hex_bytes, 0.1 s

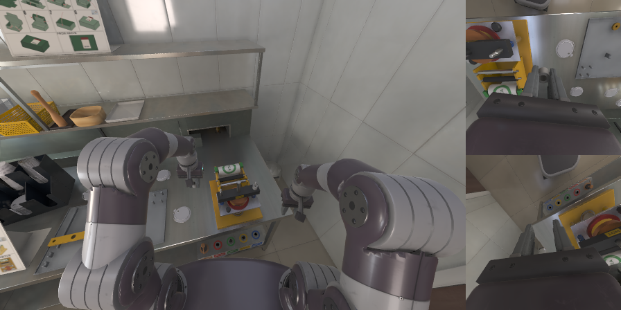R 226 591 290, 0 100 -1, -100 0 9, 38. L -168 564 403, -2 100 2, -100 -2 -2, 21. Base. Camera 883, 0 69 72, 100 0 0

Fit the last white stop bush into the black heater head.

8008008008008008009747DB69B81780D7FD8E4FFF800800800
